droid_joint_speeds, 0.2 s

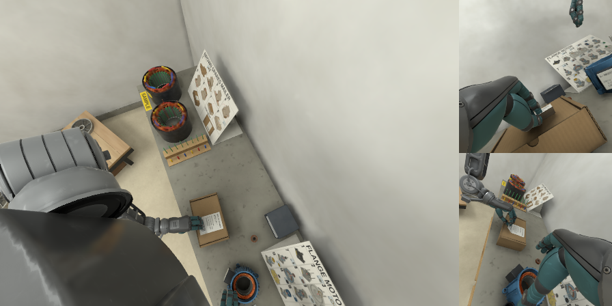R joints 4 70 -108 129 -64 -45 85, 31 -159 240, 6 6 -100, 64 76 8, 96, tips 15 -12 123, 21 106 124, 4 106 126, -13 107 122. L joints -26 29 -64 62 -135 -67 158, 87 131 91, 56 -36 -74, -69 29 -66, 0, tips 15 -39 124, 21 -52 125, 4 -53 125, -12 -51 121. Torso joints 710. Base. Head 55 69. Camera 192 46 1028, 21 30 -93, 82 -57 0

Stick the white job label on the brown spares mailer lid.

[0.00, 0.00, 0.00, 0.00, 0.00, 0.00, 0.00, 0.00, 0.000, 0.000, 0.000, 0.000, 0.000, 0.000, 0.000, 0.000, 0.000, 0.000, 0.000, 0.000, -0.10, 0.15, 0.09, 0.41, 0.20, 0.41, -0.21, 0.99, 0.000, 0.005, 0.000, 0.000, 0.000, 0.000, 0.000, 0.000, 0.000, 0.000, 0.000, 0.000, 0.000, 0.000, 0.000, 0.00, 0.00, 0.00]
